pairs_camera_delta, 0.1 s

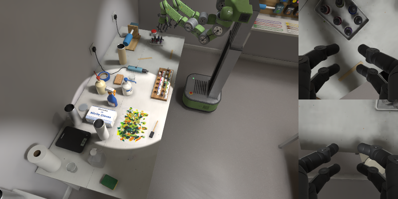R 258 -799 2010, -4 58 81, -99 -14 6, 28, tips 19 -22 147, 18 22 147, -18 22 147, -18 -22 147. L 135 -709 1890, -1 58 82, 86 -41 30, 28, tips 18 22 147, 18 -22 146, -18 -21 146, -18 22 147. Base. Camera 1328, 1 -58 -82

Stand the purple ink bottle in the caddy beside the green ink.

R: position x=+0 y=+12 z=+17 rotation rx=+0.1 ry=+0.0 rz=+0.0 grip=-1 thumb thumb_x=+0 thumb_y=+0 thumb_z=+0 index index_x=+0 index_y=+1 index_z=-1 middle middle_x=+0 middle_y=+0 middle_z=+0 ring ring_x=+0 ring_y=+0 ring_z=+0 | L: position x=+0 y=+12 z=+17 grip=+1 thumb thumb_x=+0 thumb_y=+0 thumb_z=+0 index index_x=+0 index_y=+0 index_z=+0 middle middle_x=+0 middle_y=+0 middle_z=+0 ring ring_x=+0 ring_y=+0 ring_z=+0 | base forward=+0 left=+0 turn_left=+0.0
